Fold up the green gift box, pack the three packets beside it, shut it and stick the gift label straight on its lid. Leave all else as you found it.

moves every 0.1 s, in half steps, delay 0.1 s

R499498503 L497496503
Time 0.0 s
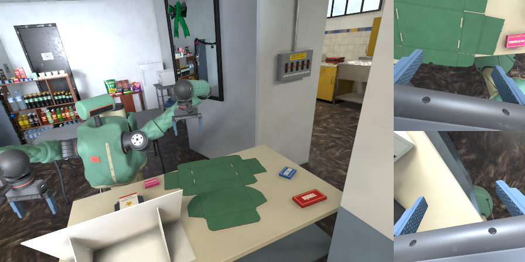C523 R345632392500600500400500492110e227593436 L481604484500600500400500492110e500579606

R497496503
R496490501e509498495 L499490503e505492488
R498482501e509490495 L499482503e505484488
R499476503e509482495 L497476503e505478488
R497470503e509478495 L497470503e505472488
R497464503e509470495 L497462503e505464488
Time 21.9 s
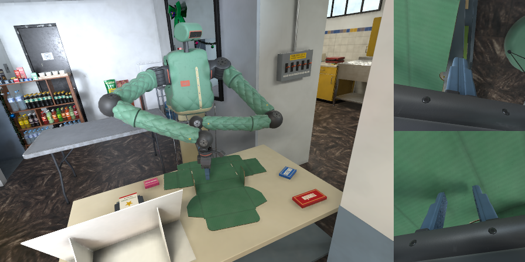C523 R499666480500600500492500400042e385562506 L490668533504597476483524596000e610627571

hold
R501506504 L501506502494500500500
R502518506 L500522500484500497500
R502524508 L501530497482500495500
R501522504 L502528493482500497500
R501522502 L503518489487502500500
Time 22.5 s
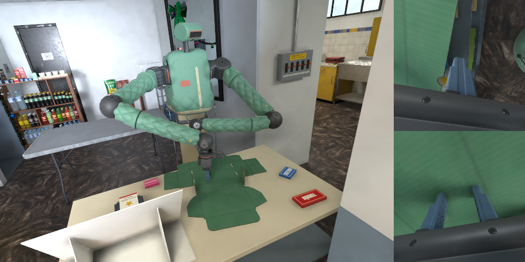C523 R500669481500600500492500400042e386565506 L490673532506594466483534592000e610628573

R501524502 L502508487
L503498489500500500500
L501486491
L502474493
L502466493
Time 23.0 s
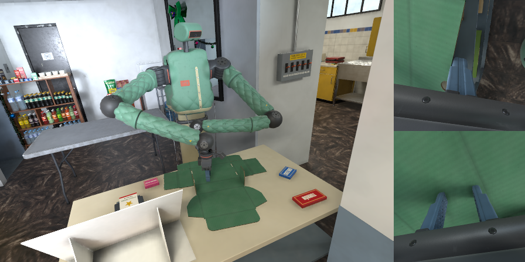C523 R500670481500600500492500400042e386565506 L491673530506593463484538591000e610628573

L503460491497500499500
L503458484493500498500
L505460477491500499500
R499524504 L506462473489500499500
L507466468489500497500
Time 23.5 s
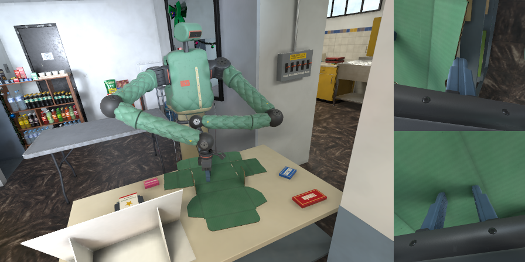C523 R500669480500600500492500400042e387565506 L491662526507591459484542589000e610624569

L506472465489500497500
R500524506500500500500 L508480458487500498500e506476486
L509486455485500498500
L510490453482500497500
L510496451480500496500
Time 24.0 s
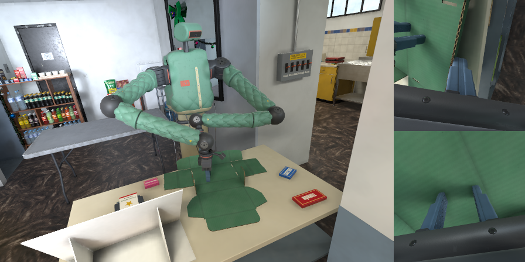C523 R500670480500600500492500400042e387565506 L493657515509585448485553583000e611619566

L510504451480500496500
L509512455480500498500
L509518462482500497500
L509522468484500497500
L505520477489500497500
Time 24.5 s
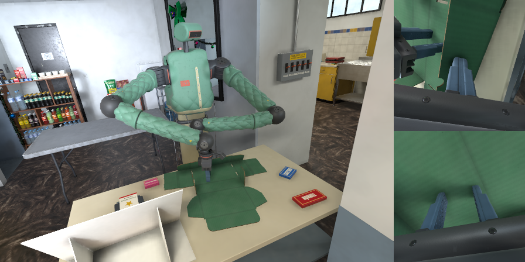C523 R500670480500600500492500400042e387565505 L495660505512575435487566574000e611618566

L504514486491500499500
L503508495
hold
L501498508504500501500
L498482526511500503500
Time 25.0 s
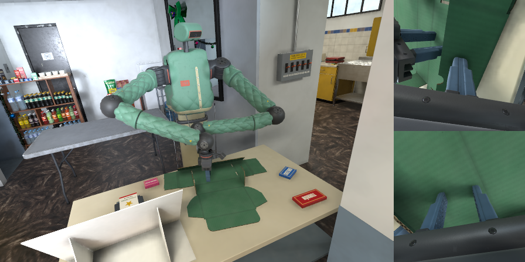C523 R500670480500600500492500400042e386565506 L495662503512572431487570571000e611619567

L494474546520500504500e500490494
L490474560528500504500
R489500504500502500500 L497474570530492509510
R471458501e470474505 L511474582528474516506
R459418503500520500500e457458509 L532472574522452524508
